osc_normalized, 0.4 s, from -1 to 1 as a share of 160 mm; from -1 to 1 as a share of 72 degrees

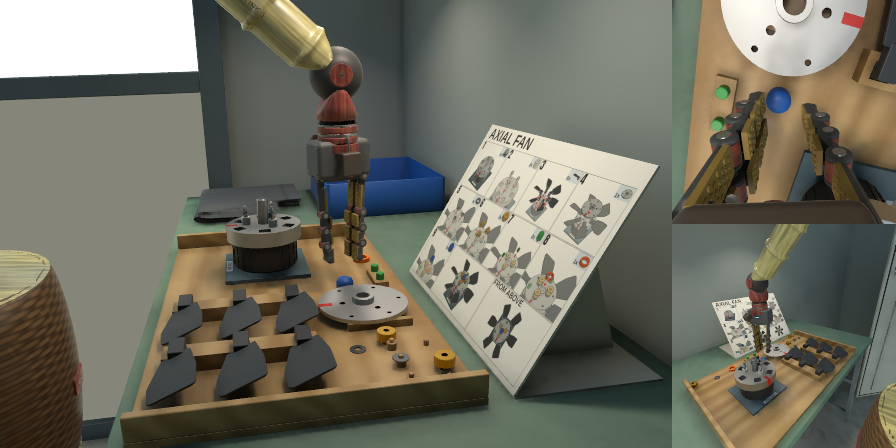R 637 -27 84, 0 0 -100, -97 -22 0, 33. Base. Camera 416 -909 387, 23 93 -28, 97 -24 -3

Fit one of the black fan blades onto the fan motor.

[-0.137, -0.098, 0.070, -0.008, -0.008, 0.546, 0.53, 0.000, 0.000, 0.000]
